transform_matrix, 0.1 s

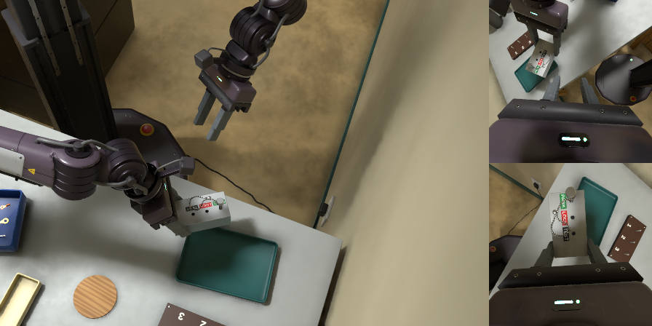R 451 5 910, 33 31 -89, 91 -35 22, 60. L 347 129 988, 21 -58 -79, -96 3 -28, 40. Base. Camera 757 -169 1898, -30 31 -90, 56 82 10
right matrix: 0.244 0.912 0.331 0.451 0.883 -0.350 0.314 0.005 0.402 0.216 -0.890 0.910; gripper: 0.060
left matrix: -0.180 -0.960 0.213 0.347 -0.817 0.026 -0.576 0.129 0.547 -0.278 -0.790 0.988; gripper: 0.040
base: 0.000 0.000 0.000

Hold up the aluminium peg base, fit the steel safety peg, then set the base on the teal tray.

right matrix: 0.370 0.872 0.321 0.468 0.831 -0.465 0.305 0.009 0.416 0.154 -0.896 0.907; gripper: 0.050
left matrix: -0.181 -0.961 0.210 0.341 -0.817 0.028 -0.576 0.132 0.548 -0.275 -0.790 0.988
